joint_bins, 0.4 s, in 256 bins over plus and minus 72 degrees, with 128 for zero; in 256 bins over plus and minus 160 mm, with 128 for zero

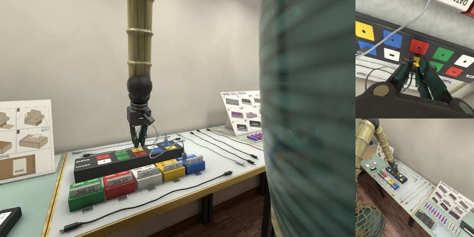R joints 124 -7 -1 113 28 5 -2, 711 -211 875, 27 -10 -96, 35 94 0, 15. Torso joints 749. Base. Camera 153 178 1096, 65 -74 -20, -75 -66 -2

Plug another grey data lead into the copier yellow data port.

127 128 128 128 128 129 128 0 128 128 128 128
